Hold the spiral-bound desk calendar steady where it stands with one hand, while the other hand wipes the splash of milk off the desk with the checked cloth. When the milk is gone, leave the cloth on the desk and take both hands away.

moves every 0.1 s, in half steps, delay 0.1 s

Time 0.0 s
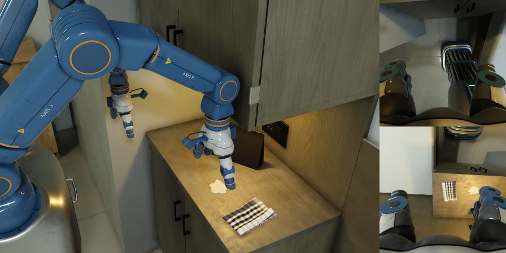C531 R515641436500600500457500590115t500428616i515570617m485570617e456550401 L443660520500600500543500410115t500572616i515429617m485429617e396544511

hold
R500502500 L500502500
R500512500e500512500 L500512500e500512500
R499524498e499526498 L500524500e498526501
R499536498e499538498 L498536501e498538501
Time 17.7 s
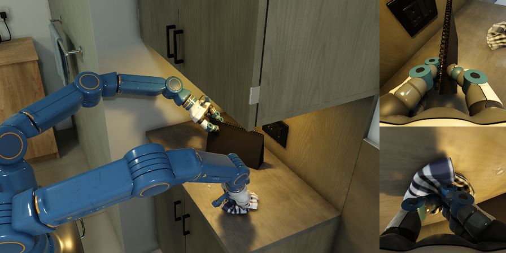C531 R535709482515588544444471578000t500489614i517502617m483504618e476624412 L523684556577559474461511409008t500518617i515490621m485486619e411639541

R448514537
R449514536
R449514536
R451514535498500501500
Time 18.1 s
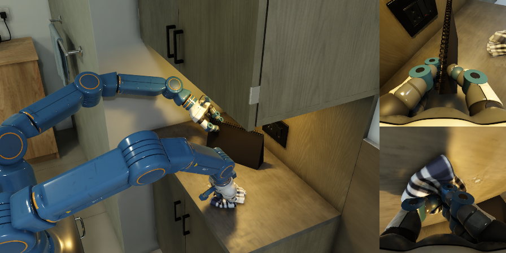C531 R525709489515589544444471578000t500489614i517502617m483504618e473619417 L523684556577559474461511409008t500518617i515490621m485486619e411639541

R469516537
R485516540
R483516551
R471516560
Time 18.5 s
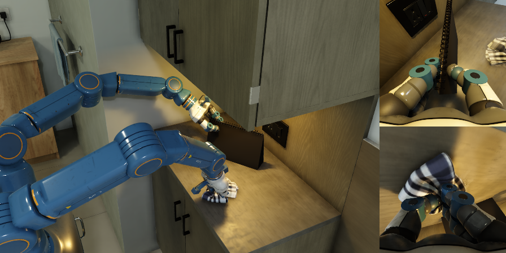C531 R521709497515589543444471578000t500489614i518502616m483504618e471619423 L523684556577559474461511409008t500518617i515490621m485486619e411639541

R459516560
R453516552
R451516535
R455516517
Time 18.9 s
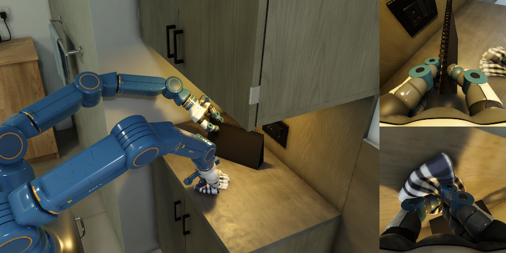C531 R513709507516589544444471578000t500489614i517502617m483504618e467618431 L523684556577559474461511409008t500518617i515490621m485486619e411639541

R469516492 L502506499
R483516472
R501516452
R520516439
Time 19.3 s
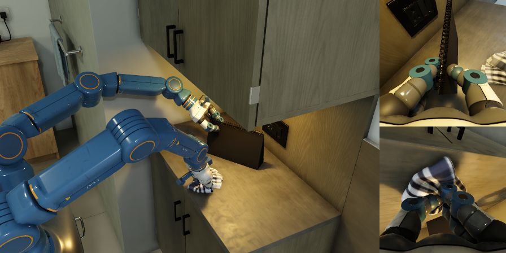C531 R510709503516588544445471578000t500489614i517503617m483504618e467615427 L523684556577559474461511409007t500518617i515490621m485486619e411639541

R536514437
R545514445
R545514462
R540514481
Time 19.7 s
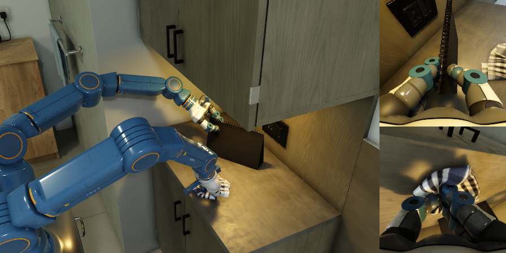C531 R518709493515588544445470578000t500489614i517504618m483504618e471616419 L523684556577559474461511409007t500518617i515490621m485486619e411640541

R524514502
R507514519
R489514538
R473516555
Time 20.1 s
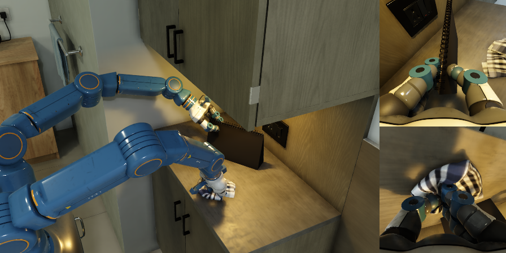C531 R519709498515589544445471578000t500489614i518502617m483504618e471619422 L523684556577559475461511409007t500518616i515490621m485486619e411639541

R460516560 L501506502
R456516553
R459516539
R463516522
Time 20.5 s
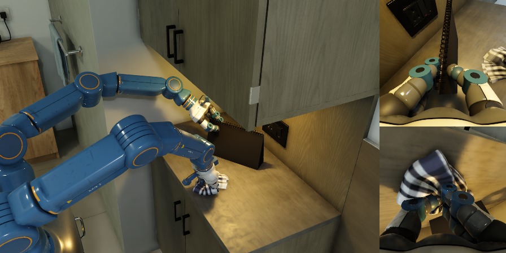C531 R512709506515589544444471578000t500489614i518502617m483504618e467618430 L523684556577559474461511409007t500518616i515490621m485486619e411640541

R477516500
R493516477
R515516449
R535516427
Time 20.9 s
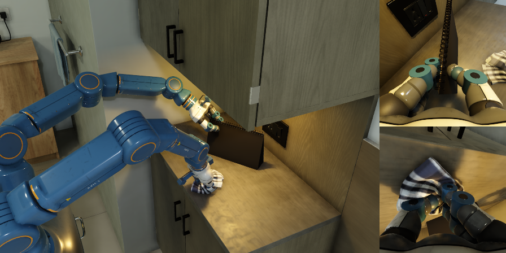C531 R511709503515588544444471578000t500489614i517503617m483504618e468616427 L523684556577559474461511409008t500518617i515490621m485486619e411640541

R553514418 L502506499
R561514417e525514446
R567514422
R568514425 L500508500
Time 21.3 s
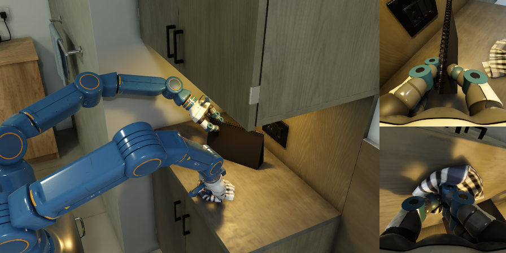C531 R523709487515588544445471578000t500489614i517504617m483504618e473618415 L523684556577559474461511409007t500518617i515490621m485486619e411640541

R565514433
R558514444
R543514460
R528514472
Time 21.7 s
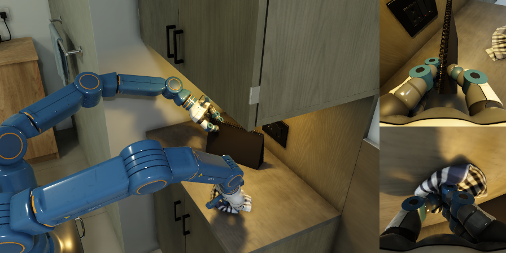C531 R535709476515589544445470578000t500489614i517504617m483504618e476623408 L523684556577559474461511409007t500518616i515490621m485486619e411640541

R515514484
hold
hold
R500514500
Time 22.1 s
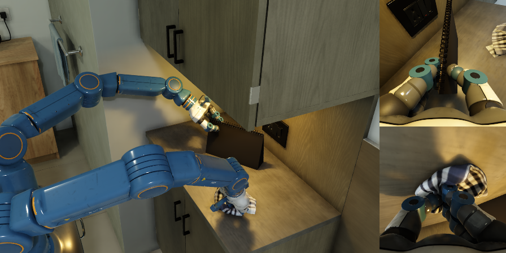C531 R535709475515589544445470578000t500489614i517504617m483504618e477623407 L523684556577559474461511409007t500518616i515490621m485486619e411640541

R492514507
R480514520
R466514534
R456514542
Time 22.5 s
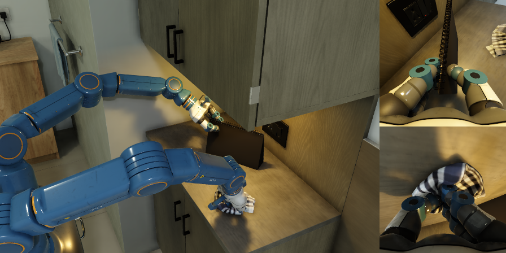C531 R532709479516589544445471578000t500489614i517503617m483504618e475621409 L523684556577559474461511409007t500518616i515490621m485486619e411640541

R455516545
R453516545
R453516545
R452516543
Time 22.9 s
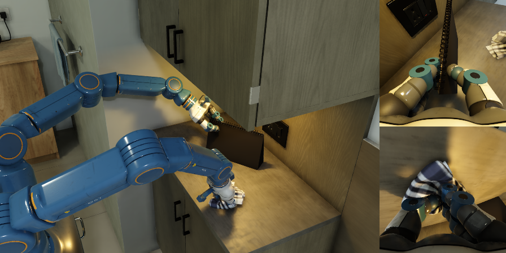C531 R524709488516589544444471578000t500489614i517502617m483504618e473618416 L523684556577559474461511409007t500518616i515490621m485486619e411640541

R455516545
R466516547
R475516552
R467518561
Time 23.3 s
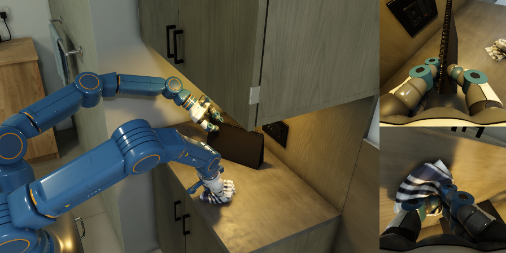C531 R517709497515589543444471578000t500489614i518502617m483504618e470617423 L523684556577559474461511409007t500518616i515490621m485486619e411640541

R453518569
R449518558
R453518535
R474518499498500501500
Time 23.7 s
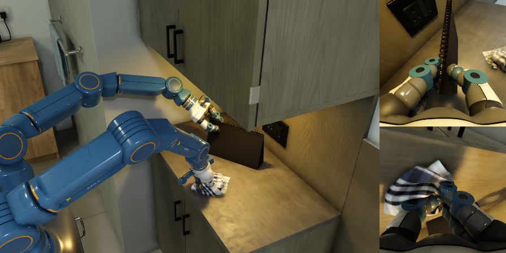C531 R509709508516589544445471578000t500489614i517502617m483504618e465616431 L523684556577559474461511409007t500518616i515490621m485486619e411640541

R494516468
R521516441
R542516429
R549516441
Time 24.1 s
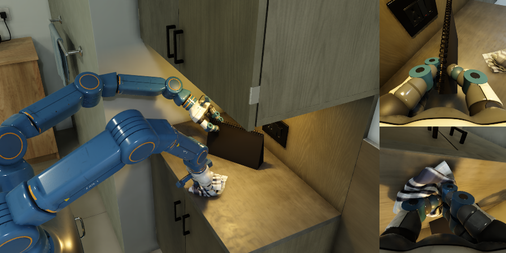C531 R512709499515589544445471578000t500489614i517504617m483504618e468615424 L523684556577559474461511409007t500518616i515490621m485486619e411640541

R544516462
R522516496
R498516524
R475516552
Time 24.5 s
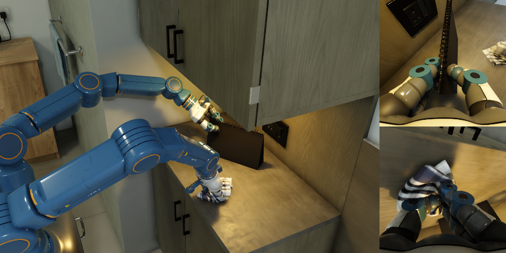C531 R516709498515589543445471578000t500489614i518502616m483504618e470617422 L523684556577559474461511409007t500518616i515490621m485486619e411640541

R455518568
R451518557
R458518537
R476518509
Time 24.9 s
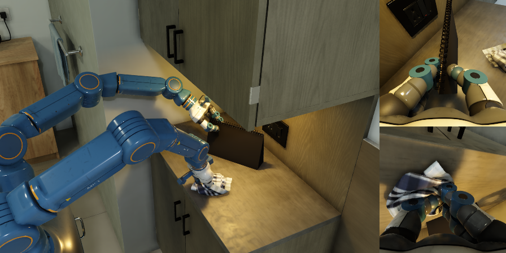C531 R508709507516589543445472578000t500489614i518502616m483504618e466616431 L523684556577559474461511409007t500518616i515490621m485486619e411640541

R494518485
R516516458
R534516436
R549516426
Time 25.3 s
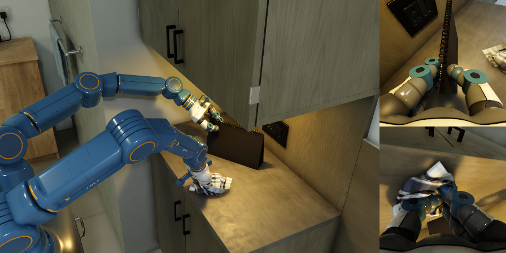C531 R511709501515589544445471578000t500489614i518503617m483504618e468615426 L523684556577559474461511409007t500518616i515490621m485486619e411640541

R556516426
R560514426
R562514426
R563514427
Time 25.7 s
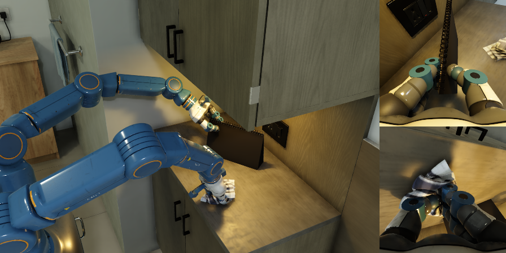C531 R522709487515589544445471578000t500490614i518503617m483504618e473618414 L523684556577559474461511409007t500518616i515490621m485486619e411640541

R564514431e518524461
R565514433
R565512435
R560512439
